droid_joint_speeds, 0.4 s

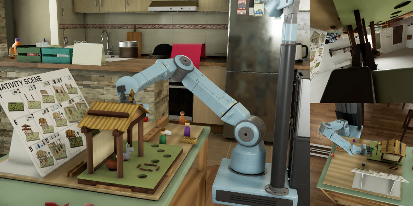R joints 12 50 74 92 -1 49 89, 457 415 105, -32 81 -49, -93 -37 0, 9. Torso joints 387. Base. Camera -1 1565 446, 29 -93 -21, -95 -30 0

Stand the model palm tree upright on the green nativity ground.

[0.00, 0.04, -0.02, 0.04, 0.01, -0.06, -0.02, 1.00, 0.000, 0.000, 0.000, 0.000]
